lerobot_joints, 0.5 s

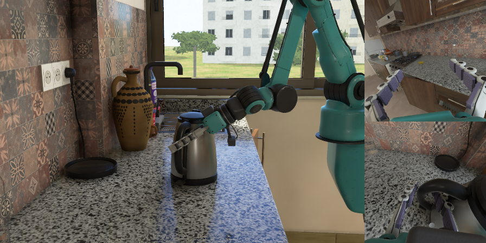R joints 54 31 162 -39 44 54, 278 -700 144, 7 -84 -54, -100 -3 -9, 42. L joints -10 -3 131 84 41 98, 514 -76 411, 64 -77 -7, -77 -64 5, 116. Torso joints 246. Camera 1395 -478 465, -96 -18 -21, -18 98 -1
{"right_j1.pos": 53.5, "right_j2.pos": 31.2, "right_j3.pos": 162.2, "right_j4.pos": -38.9, "right_j5.pos": 44.2, "right_j6.pos": 54.4, "right_grip.pos": 36, "left_j1.pos": -10.0, "left_j2.pos": -3.3, "left_j3.pos": 131.2, "left_j4.pos": 83.8, "left_j5.pos": 40.5, "left_j6.pos": 97.7, "left_grip.pos": 100, "t1.pos": 246.3}

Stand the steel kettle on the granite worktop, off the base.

{"right_j1.pos": 51.9, "right_j2.pos": 27.5, "right_j3.pos": 161.4, "right_j4.pos": -40.2, "right_j5.pos": 45.4, "right_j6.pos": 56.0, "right_grip.pos": 37, "left_j1.pos": -10.0, "left_j2.pos": -3.3, "left_j3.pos": 131.2, "left_j4.pos": 83.8, "left_j5.pos": 40.6, "left_j6.pos": 97.7, "left_grip.pos": 100, "t1.pos": 246.2}
